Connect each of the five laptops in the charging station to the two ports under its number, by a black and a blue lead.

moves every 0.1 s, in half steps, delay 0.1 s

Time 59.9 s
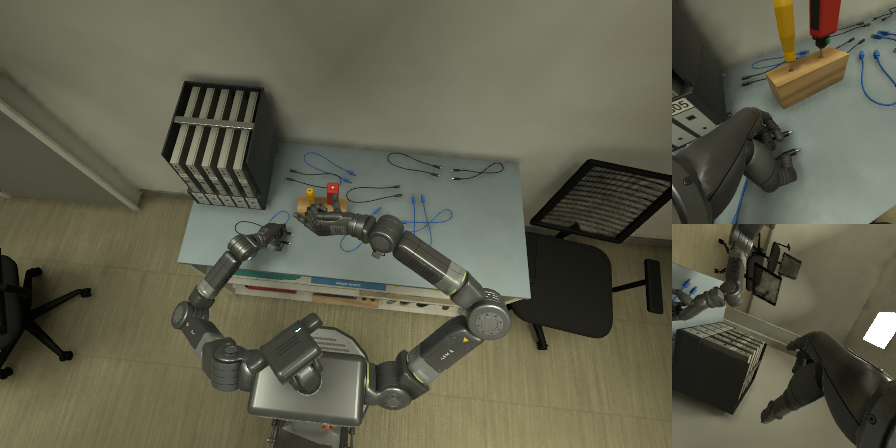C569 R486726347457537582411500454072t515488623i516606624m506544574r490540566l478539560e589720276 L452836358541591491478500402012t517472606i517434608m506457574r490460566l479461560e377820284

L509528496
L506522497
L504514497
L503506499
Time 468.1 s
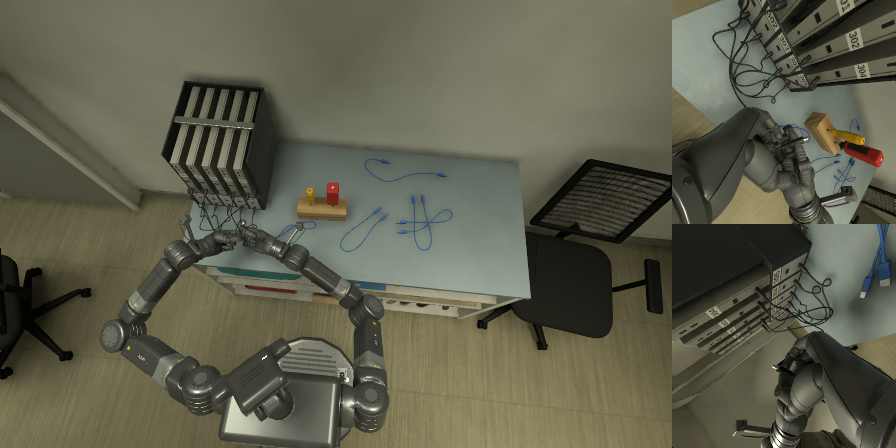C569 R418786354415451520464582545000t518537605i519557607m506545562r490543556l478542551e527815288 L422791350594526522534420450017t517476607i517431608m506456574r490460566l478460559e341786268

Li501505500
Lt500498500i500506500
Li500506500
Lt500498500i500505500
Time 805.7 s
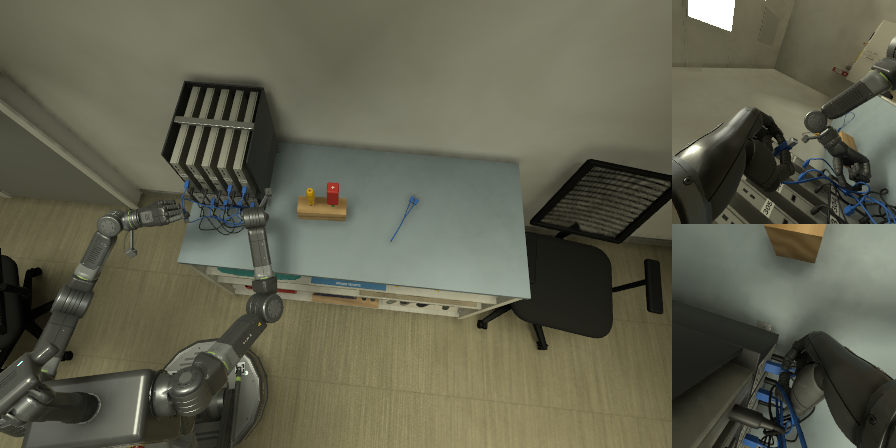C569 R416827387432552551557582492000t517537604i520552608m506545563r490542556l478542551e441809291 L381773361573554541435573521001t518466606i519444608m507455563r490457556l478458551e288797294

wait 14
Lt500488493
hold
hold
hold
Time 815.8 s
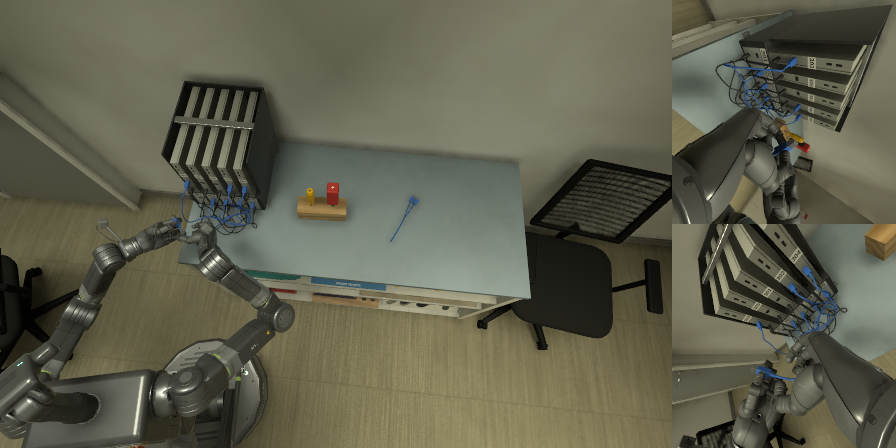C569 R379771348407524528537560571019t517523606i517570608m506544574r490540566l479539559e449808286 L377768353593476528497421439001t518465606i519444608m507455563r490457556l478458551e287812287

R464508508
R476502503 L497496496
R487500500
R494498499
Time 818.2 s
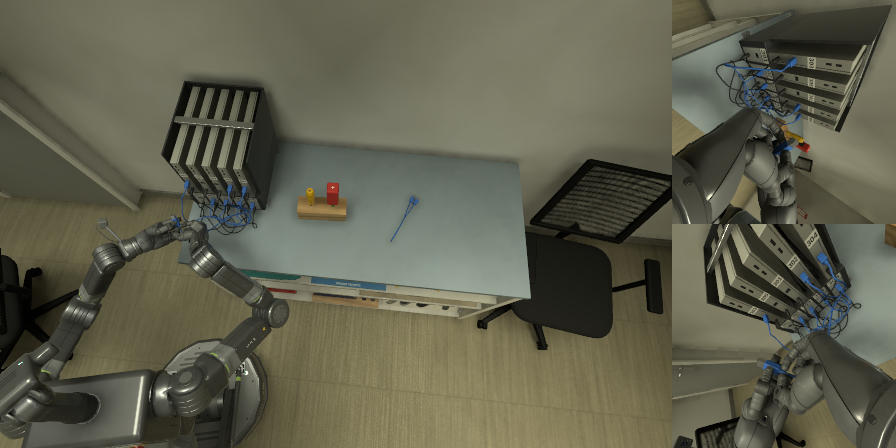C569 R374773349407524527537559572000t517536607i519554609m506544574r490540566l479539559e446809287 L377768353593476528497421439001t518465606i520444608m507455563r490457556l478458551e287812287

Rt501505497i501493496m500500498r500500498l500500499
Rt501509495i502489494m500500497r500500497l501500497
Rt501511494i502488493m500500497
Rm500500497r500500497l501501497
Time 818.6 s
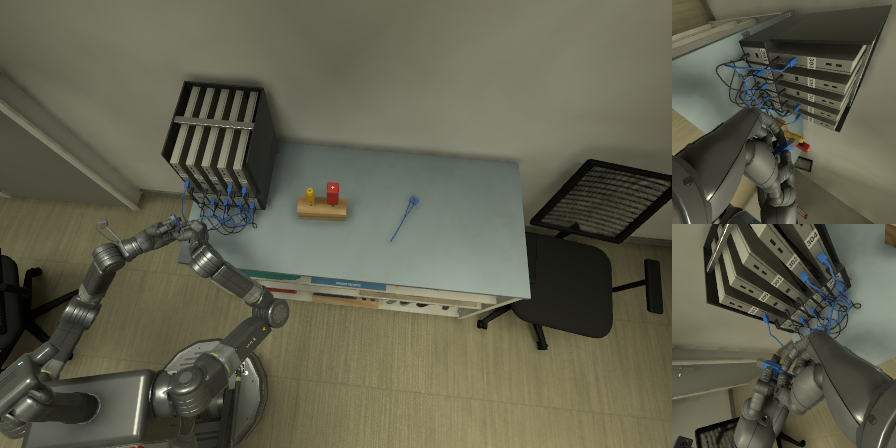C569 R374773349407525527537559572000t518536606i520552608m506544571r490540563l479539557e446809287 L377768353593475528497421439001t518465606i520444608m507455563r490457556l478458551e287812287

Rt501511494i501488493m500500497r500500497l501500497
Rm500500497
Rm500500497r500500497l500500498
Rm500500497l500500498 Lt502490495i501510494
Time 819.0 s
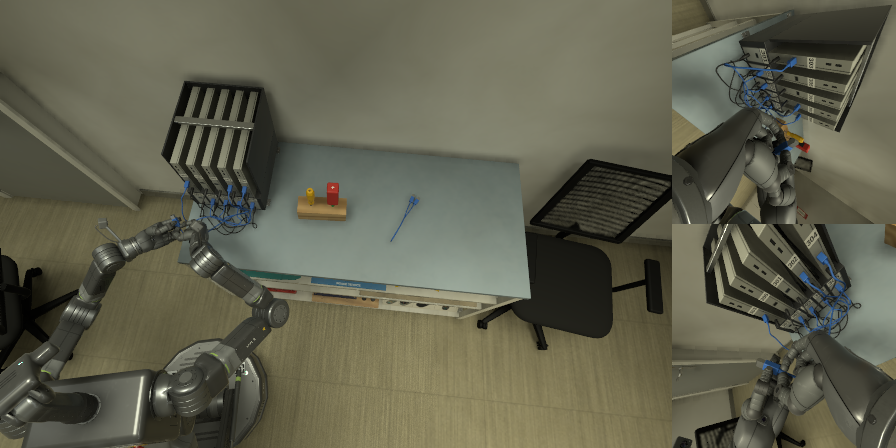C569 R374773349407525527537559572000t518537606i520552608m506544567r491540560l479539554e446809287 L377768353593476528497421439001t518466606i520444608m507455563r490457556l478458551e287812287

Lt501496498i500504498
Rm500500497r500501498l500501498 Lt500501500i500499500
Lt500501500
Lt500502500i501498500
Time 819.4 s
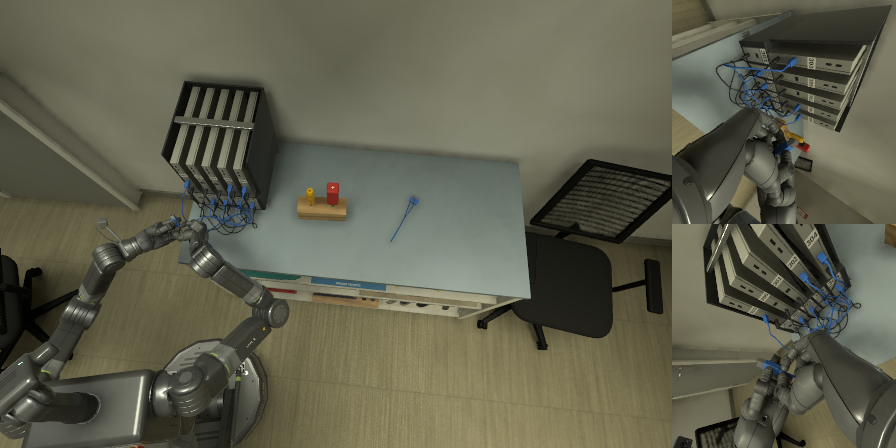C569 R374773349407524527537559572000t518537606i520552608m507544564r491541558l479540552e446809287 L377768353593476528497421439003t519467607i520443608m507455563r490457556l478458551e287812287

Rm500501498r499501498l500501499 Lt500502500i500497500
Lt500505500i500495500m500500501r500500501
Lt499508501i498492500m500501505r500501502l501502503
Lt498507501m500500506r500502506l500502505
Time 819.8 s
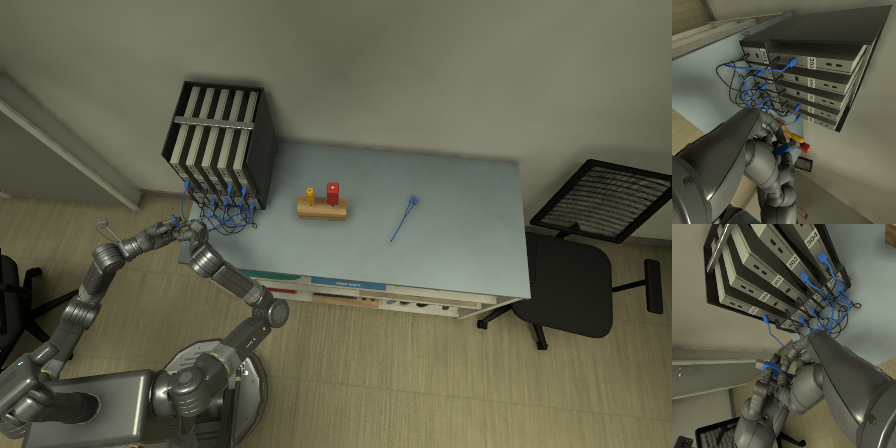C569 R374773349407524527537559572000t518537606i520551608m507545563r490542556l478541551e446809287 L377768353593476528497421439010t518472607i519438608m507456564r490458557l479459552e287812287

Rt501512494r500502499l500501500 Lt499503500m500500506r500501504l500501504
Lt500498499m500500506r500501506l500501502
Lt500496499m500501505r500501505l500500502
hold
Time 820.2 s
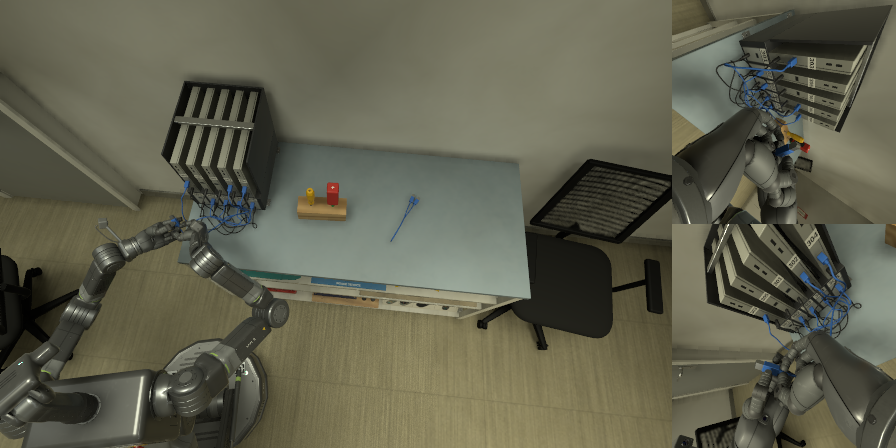C569 R374773349407524527537559572000t518537606i520552608m507545562r490543556l478542551e446809287 L377768353593476528497421439013t517474607i518434608m507456572r490460563l478461556e287812287

L491498495m500500502
L481502492i499500500r500500501l501500502
R504496500 L460508490502502501500
R514494503 L439516488503504506500
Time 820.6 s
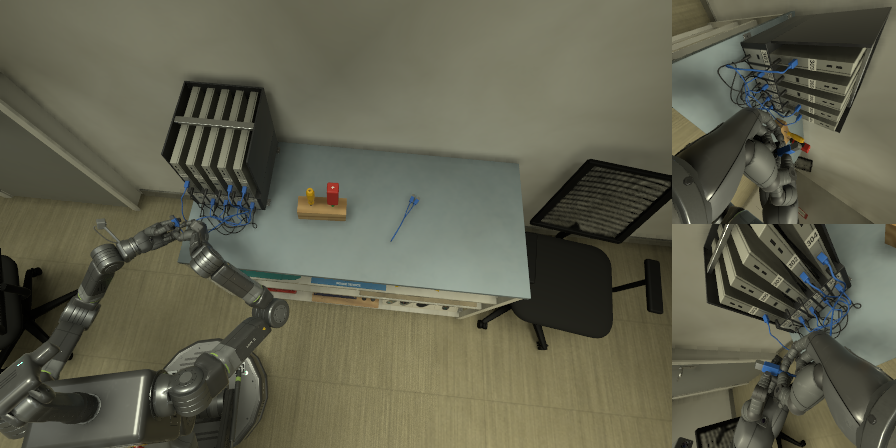C569 R374773349407524527537559572000t518537606i520552608m507545562r490543556l478542551e446809287 L374769352593476527497421439012t517472606i517434608m507456574r490460566l479461558e284813286

R519504515489508503500 L425522501507514524500l500500501e416476500
R517516527475518509500 L422526519510524544500e398430518
R506534540458528514500 L424524536513532557500e412404528
R495544547450534517500 L430524542515534560500e447406526
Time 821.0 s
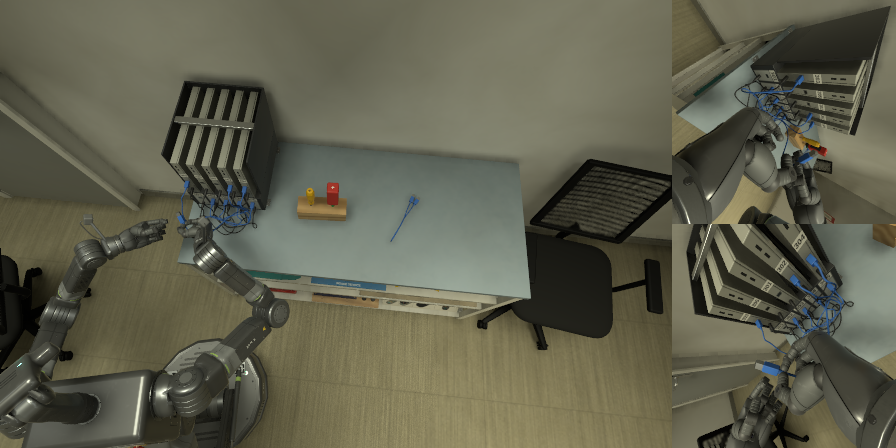C569 R377776354409524533540570559000t518537606i520552608m507545562r490543556l478542551e445808289 L360775354599497514507425434012t517472606i517434608m507456574r490460566l479461559e268804287

R488550548447536519500 L437522541515534560500
R488550548447538519500 L442522541514534562500
R488550552448536517500 L442522541516534563500
R490546561453532516500 L444522541516536563500
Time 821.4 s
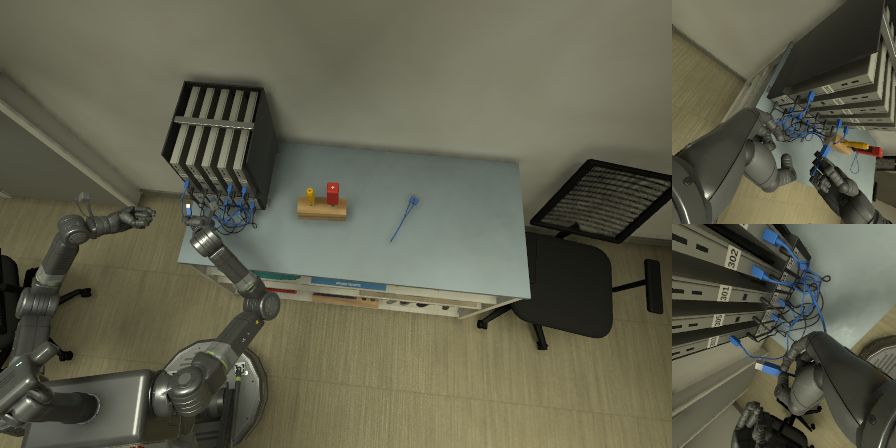C569 R375787366416528546539591516000t518537606i520552608m507545562r490543556l478542551e436807294 L347782363591541491520439423012t517472606i517434608m507456574r490460566l479461559e265788292

R495536565467522512500 L447524540516534563500
R501526566481514506500 L450524539516534563500
R505514559 L451524537516534563500
R504508552 L449524536514534562500
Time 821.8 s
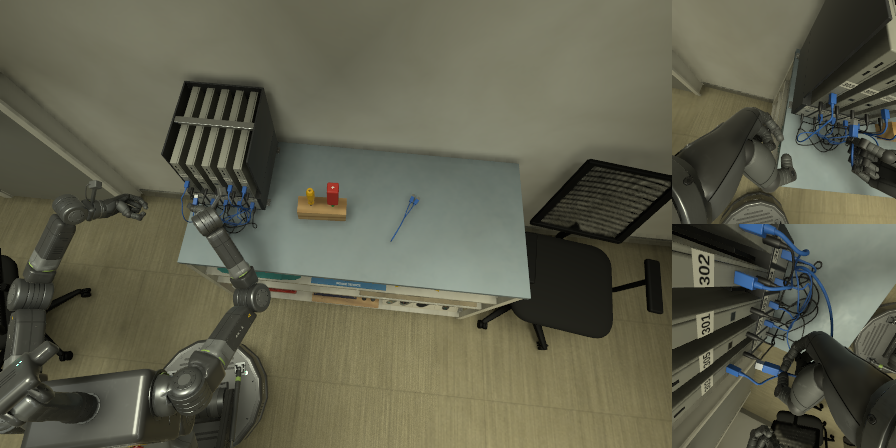C569 R376793379418530549536593501000t518537606i520552608m507545562r490543556l478542551e429804299 L336789371563575479523457413012t517472606i517434608m507456574r490460566l479461559e271774296

R503502540 L456522531513528552500
R503500529 L465518522510522541500
R500496516 L480510512507514524500
hold
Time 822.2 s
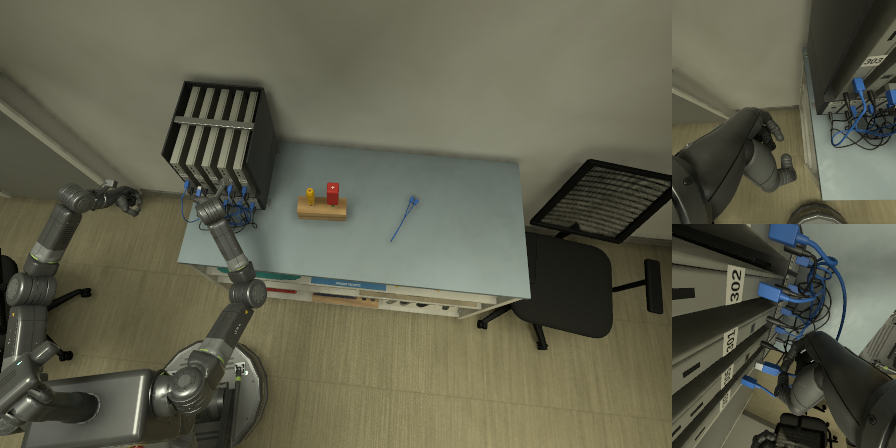C569 R376793385419530550536593502000t518537606i520552608m507545562r490543556l478542551e427802301 L329792375540589477520467408012t517472606i517434608m507456574r490460566l479461559e277767298

hold
hold
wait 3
L501498498
hold
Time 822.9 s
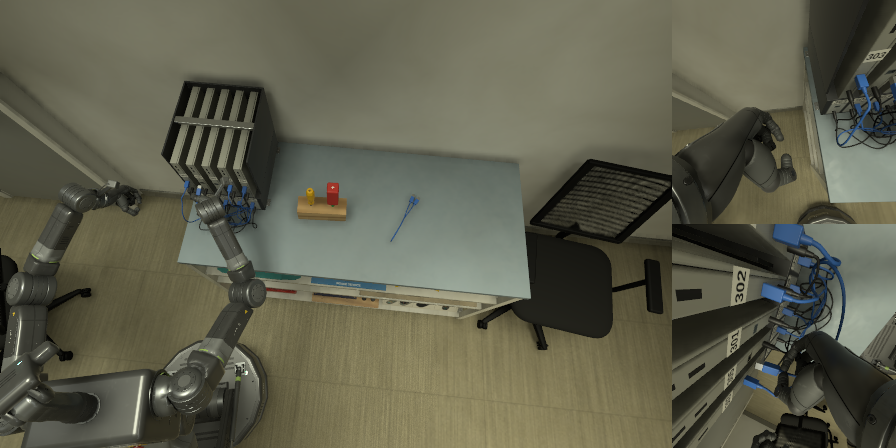C569 R376793385419530550536593502000t518537606i520552608m507545562r490543556l478542551e427801301 L329792375540589477520467408012t517472606i517434608m507456574r490460566l479461559e277767298

L499498497
hold
hold
R498498499495504504500
R497498501493508510500 L499498497
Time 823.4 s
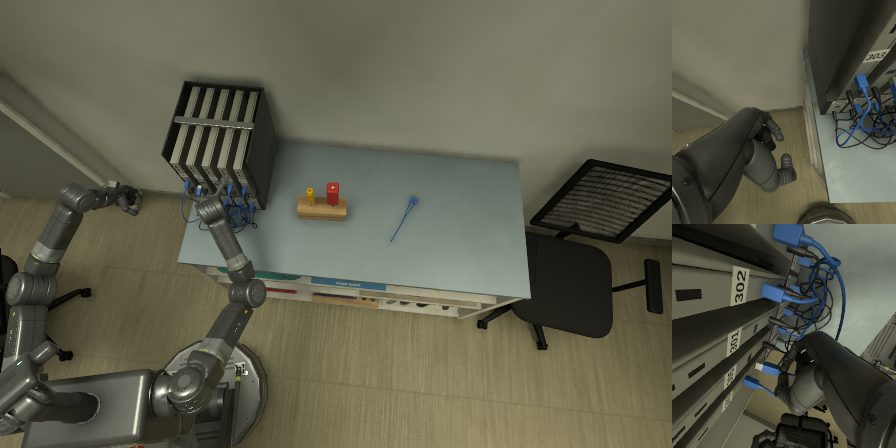C569 R376793385419530550536593502000t518537606i520552608m507545562r490543556l478542551e427801301 L329793375540589477520467408012t517472606i517434608m507456574r490460566l479461559e277767298

R496498503492510511500
R496500503492510511500
hold
R498498499496504503500
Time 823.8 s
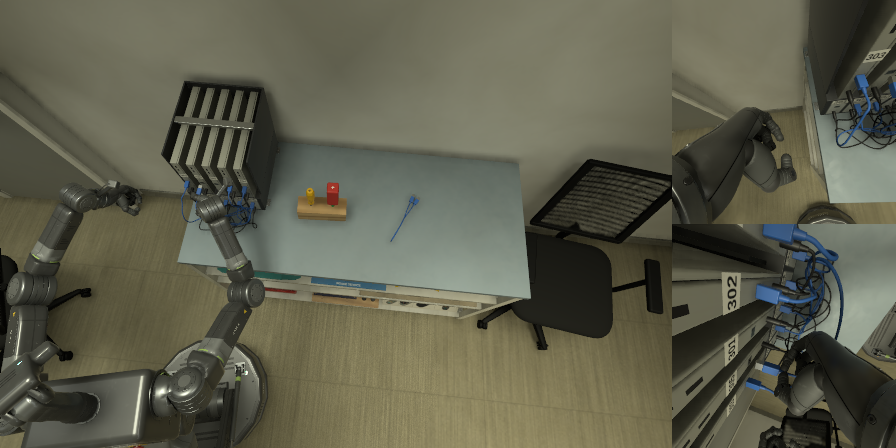C569 R376793386420527553529596494000t518537606i520552608m507545562r490543556l478542551e426802302 L329793375540589477520467408012t517472606i517434608m507456574r490460566l479461559e277768298

hold
hold
hold
R500496500501500503500
R499496502501500507500
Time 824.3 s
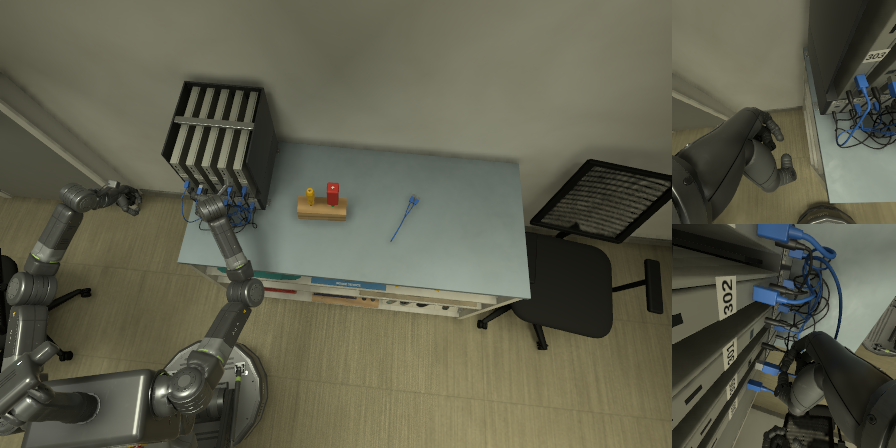C569 R376793386420528554528596493000t518537606i520552608m507545562r490543556l478542551e426802302 L330793375540589477520467408012t517472606i517434608m507456574r490460566l479461559e277768298

R500498504
R499498506500500504500
R499496506
R499496506
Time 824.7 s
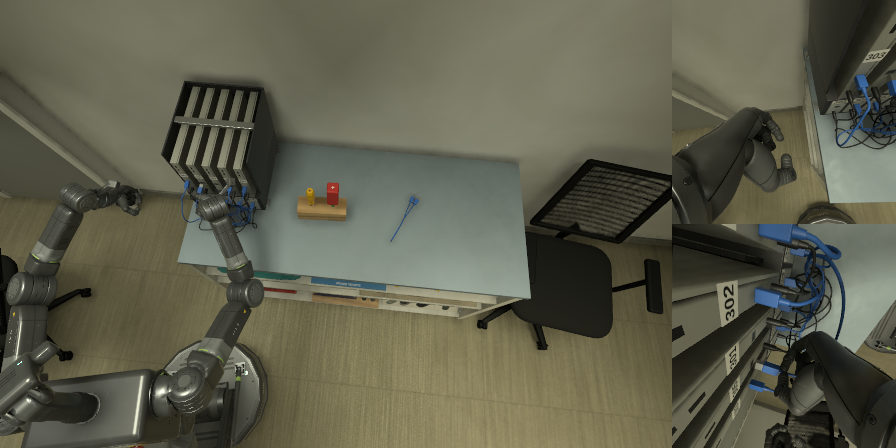C569 R376793387419524554524597493000t518537606i520552608m507545562r490543556l478542551e425802302 L330793375540589477520467408012t517472606i517434608m507456574r490460566l479461559e277768298

R500496504
R500498504
R501496503
R501496503
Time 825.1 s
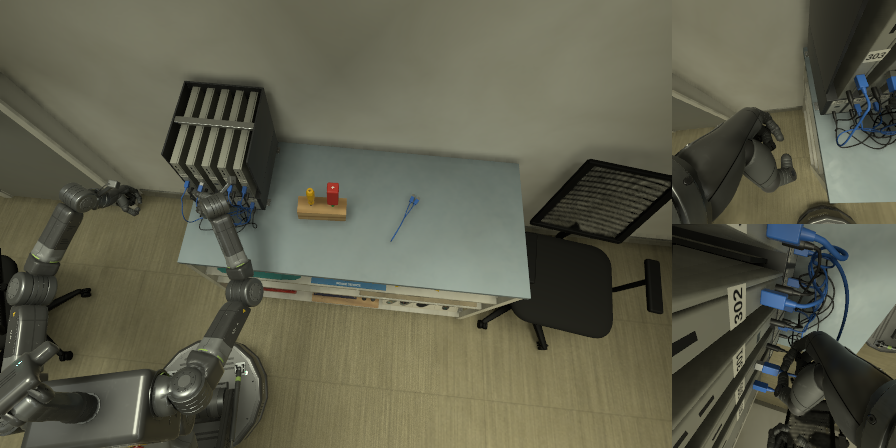C569 R376793388419524554524597493000t518537606i520552608m507545562r490543556l478542551e425801302 L330793375540589477520467408012t517472606i517434608m507456574r490460566l479461559e277768298

R504494502
R504494502
R506494506
R507494508
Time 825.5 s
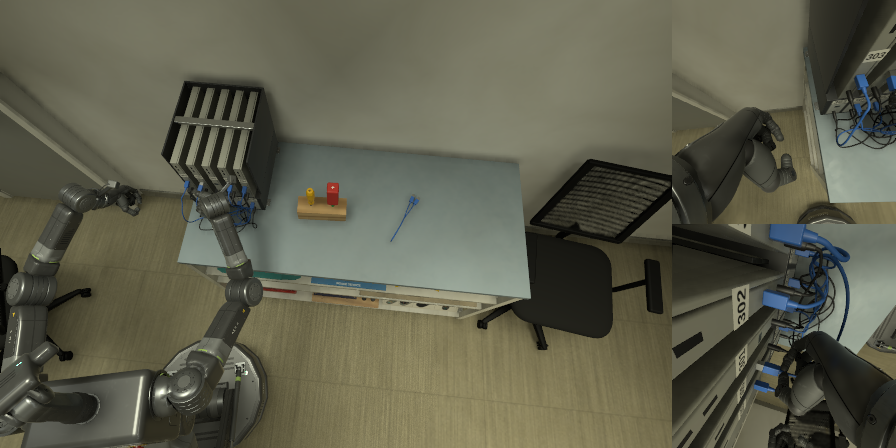C569 R377793389419524554524597493000t517537606i520552608m507545562r490543556l478542551e425801303 L329792375540589477520467408012t517472606i517434608m507456574r490460566l479461559e277768298

hold
hold
R502496508
hold
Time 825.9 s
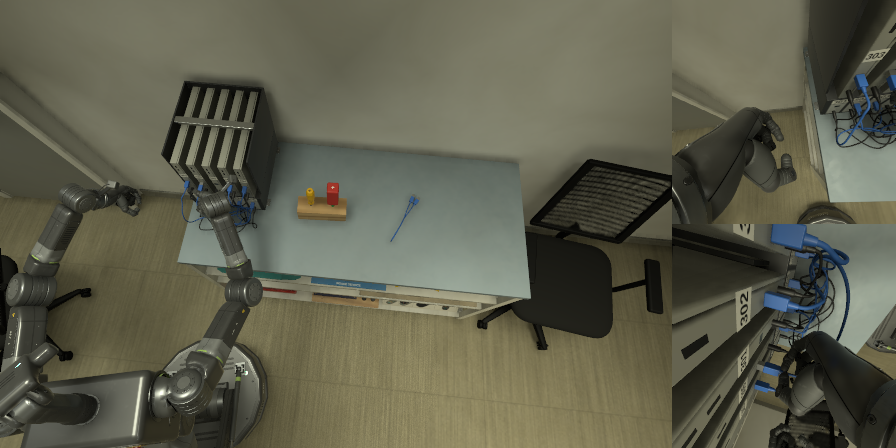C569 R377793389419525554525597493000t517537606i520552608m507545562r490543556l478542551e425800303 L329792375540589477520467408012t517472606i517434608m507456574r490460566l479461559e278767298

R503496506
hold
hold
hold
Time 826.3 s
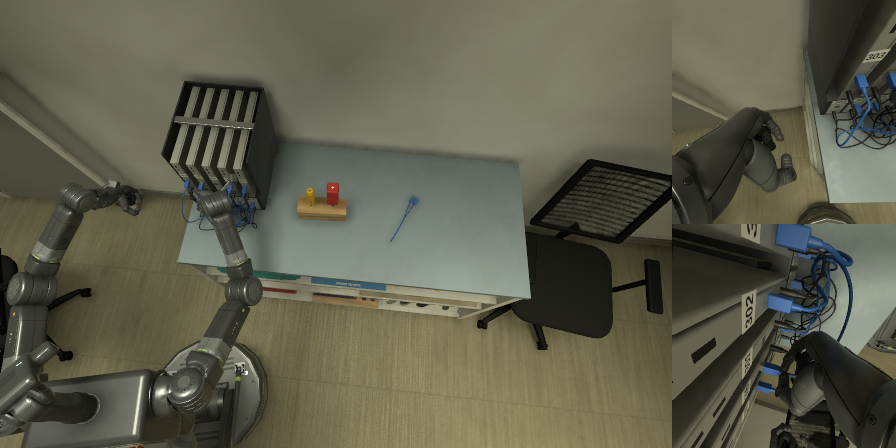C569 R377792390419524554524597493000t517537606i520552608m507545562r490543556l478542551e425800303 L329792375540589477520467408012t517472606i517434608m507456574r490460566l479461559e277767298

hold
R503496506
R505496512
R506494514
R507494517
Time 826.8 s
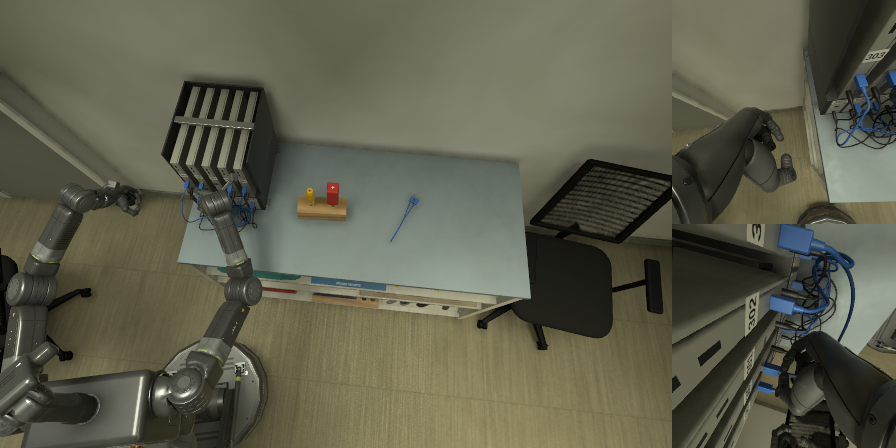C569 R378792391419525553525597493000t517537606i520552608m507545562r490543556l478542551e424799303 L329792375540589477520467408012t517472606i517434608m507456574r490460566l479461559e277767298

hold
R505496512
R505496507
R504496502
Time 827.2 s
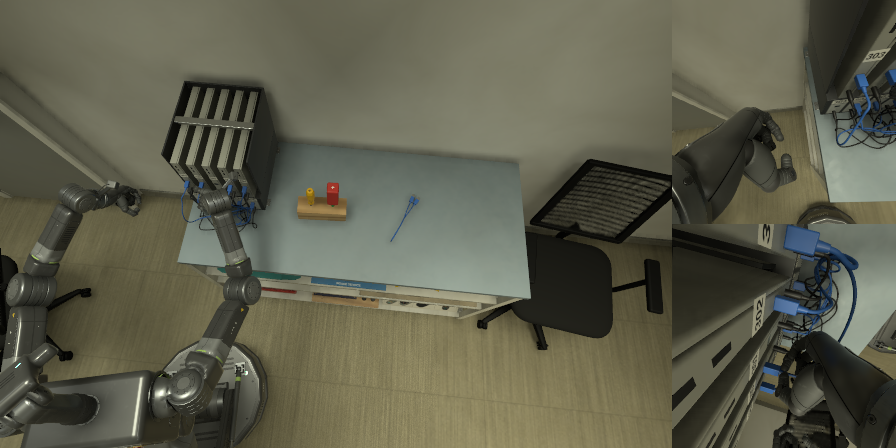C569 R378792391419525553525597493000t517537606i520552608m507545562r490543556l478542551e424798304 L329792375540589477520467408012t517472606i517434608m507456574r490460566l479461559e278767298

R502496496
R501496494
R500496491
hold
